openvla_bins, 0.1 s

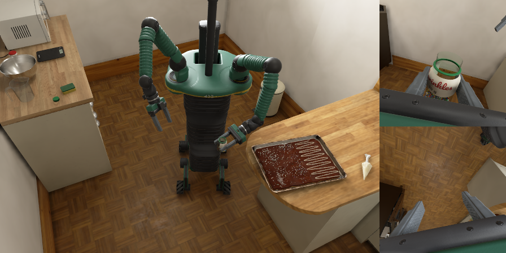R -138 -10 1594, 34 85 41, 52 -53 67, 81. L 165 107 1602, -84 54 -10, -48 -65 59, 51. Base. Camera 1383, 0 -68 -73

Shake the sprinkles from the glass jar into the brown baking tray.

128 128 128 128 128 128 187 128 128 128 128 128 128 85 126 149 140
